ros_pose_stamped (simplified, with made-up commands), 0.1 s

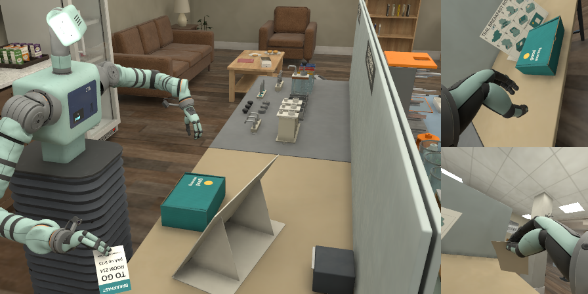R 445 -533 197, 91 7 -41, 39 -48 79, 0, tips 13 35 103, 16 42 104, 4 45 105. L 417 247 189, -1 1 -100, -82 58 1, 35, tips 13 -15 104, 18 -64 105, 4 -63 105. Base. Camera 947 -1302 878, -23 88 -41, 97 25 -1
right_pose: {position: {x: 0.4453, y: -0.5334, z: 0.1970}, orientation: {x: 0.713, y: 0.443, z: 0.482, w: 0.251}}
right_gripper: {position: 0.0000}
right_thumb: {thumb_x: 0.0126, thumb_y: 0.0349, thumb_z: 0.1032}
right_index: {index_x: 0.0165, index_y: 0.0423, index_z: 0.1042}
right_middle: {middle_x: 0.0037, middle_y: 0.0452, middle_z: 0.1046}
left_pose: {position: {x: 0.4174, y: 0.2469, z: 0.1891}, orientation: {x: 0.459, y: -0.888, z: -0.007, w: 0.001}}
left_gripper: {position: 0.0352}
left_thumb: {thumb_x: 0.0127, thumb_y: -0.0155, thumb_z: 0.1041}
left_index: {index_x: 0.0176, index_y: -0.0636, index_z: 0.1054}
left_middle: {middle_x: 0.0036, middle_y: -0.0629, middle_z: 0.1052}
base: {forward: 0.0000, left: 0.0000, turn_left: 0.000}

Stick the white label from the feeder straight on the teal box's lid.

right_pose: {position: {x: 0.4515, y: -0.4787, z: 0.1955}, orientation: {x: 0.692, y: 0.468, z: 0.500, w: 0.227}}
right_thumb: {thumb_x: 0.0168, thumb_y: 0.0450, thumb_z: 0.0992}
right_index: {index_x: 0.0172, index_y: 0.0352, index_z: 0.1008}
right_middle: {middle_x: 0.0037, middle_y: 0.0440, middle_z: 0.1045}
left_pose: {position: {x: 0.4513, y: 0.2100, z: 0.1853}, orientation: {x: 0.380, y: -0.925, z: -0.011, w: -0.004}}
left_thumb: {thumb_x: 0.0127, thumb_y: -0.0150, thumb_z: 0.1042}
left_index: {index_x: 0.0176, index_y: -0.0643, index_z: 0.1054}
left_middle: {middle_x: 0.0037, middle_y: -0.0631, middle_z: 0.1052}
base: {forward: 0.0001, left: 0.0003, turn_left: 0.000}
